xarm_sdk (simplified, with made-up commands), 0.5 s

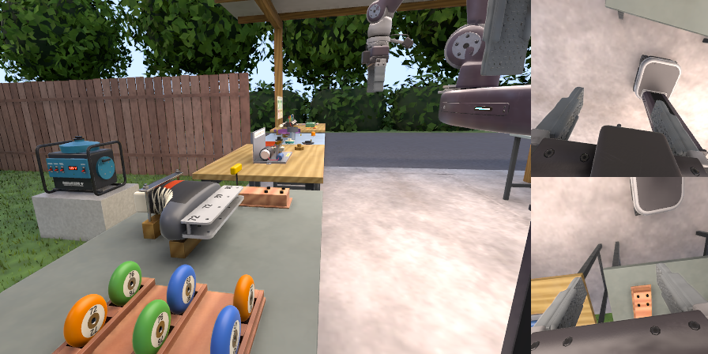R 254 -360 390, 0 0 -100, 0 100 0, 94. L 306 443 383, 0 0 -100, 0 -100 0, 94. Base. Camera 468 678 353, 15 -96 -25, -99 -14 -2
right.set_servo_cartesian([254.1, -359.7, 390.0, 180.0, 0.2, -180.0])
right.set_gripper_position(850)
left.set_servo_cartesian([305.9, 442.7, 383.4, -180.0, -0.2, 0.0])
left.set_gripper_position(850)
base.move(0.0, 0.0, 0.0)

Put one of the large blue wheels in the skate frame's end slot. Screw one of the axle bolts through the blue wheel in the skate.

right.set_servo_cartesian([261.2, -358.0, 389.7, 180.0, -0.1, -180.0])
left.set_servo_cartesian([313.2, 444.1, 380.2, -180.0, 0.1, 0.0])
base.move(107.0, 26.0, -2.5)
